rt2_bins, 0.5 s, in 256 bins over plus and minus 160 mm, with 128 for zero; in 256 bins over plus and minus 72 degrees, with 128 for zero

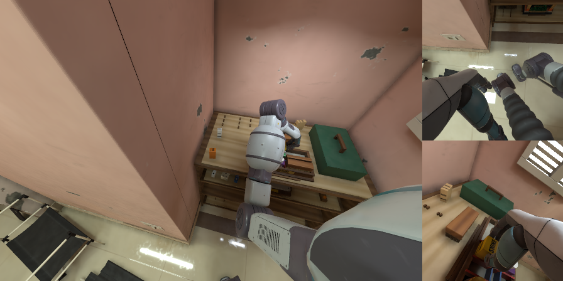R 513 -563 868, 2 -1 -100, -57 -82 -1, 36, tips 22 28 153, 33 84 155, 9 84 155. L 74 144 674, -78 -5 -63, -63 -3 78, 119, tips 21 14 152, 30 -130 154, 6 -130 154. Base. Camera 169 -28 1476, 62 -24 -75, -36 -93 0

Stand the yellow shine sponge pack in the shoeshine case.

0 128 128 113 128 128 128 210 128 128 128 128 128 128 128 128 128 128 128 128 128 128 128 0 128 128 128 128 128 128 128 128 128 128 128 128
